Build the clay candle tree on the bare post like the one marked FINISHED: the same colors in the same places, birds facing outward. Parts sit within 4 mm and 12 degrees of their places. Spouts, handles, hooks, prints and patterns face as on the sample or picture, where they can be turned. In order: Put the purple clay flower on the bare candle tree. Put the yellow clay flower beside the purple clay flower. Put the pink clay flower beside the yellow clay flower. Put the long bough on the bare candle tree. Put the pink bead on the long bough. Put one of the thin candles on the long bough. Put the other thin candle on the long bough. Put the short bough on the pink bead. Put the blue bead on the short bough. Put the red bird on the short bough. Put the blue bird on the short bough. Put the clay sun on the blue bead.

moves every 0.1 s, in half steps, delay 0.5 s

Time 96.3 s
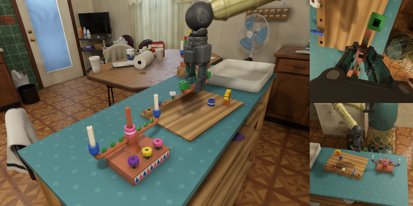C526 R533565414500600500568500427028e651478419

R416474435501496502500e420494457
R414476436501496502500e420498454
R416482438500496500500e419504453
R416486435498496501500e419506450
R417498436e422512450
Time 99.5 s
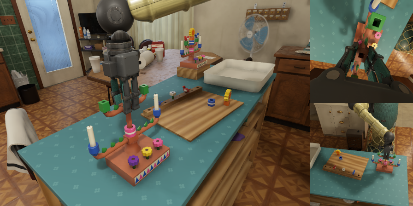C526 R477561373500600500574500432028e594480389

R500538500
R500530500
R500522500
R500514500
R500508500
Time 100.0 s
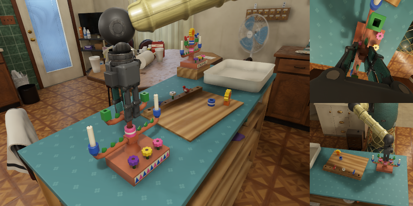C526 R477569373500600500574500432028e593482391

hold
hold
R500502500500500500513
hold
hold
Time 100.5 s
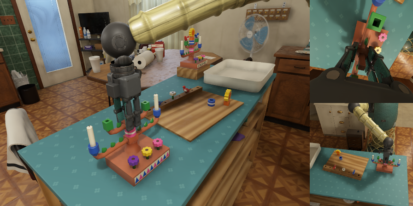C526 R477576373500600500574500432028e591485392

hold
R499496498
R500486500
R502474499
R502452499
R504432502e515478497
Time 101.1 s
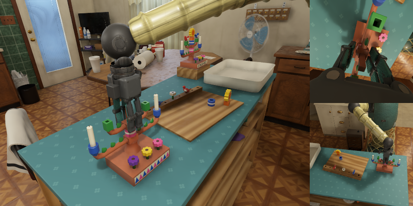C526 R477576373500600500574500432041e591485392

R515418514e528472505
R531416529e541468512
R550430548e558468525
R563452560500504500500e569474537
R570476570500508500500e573482543
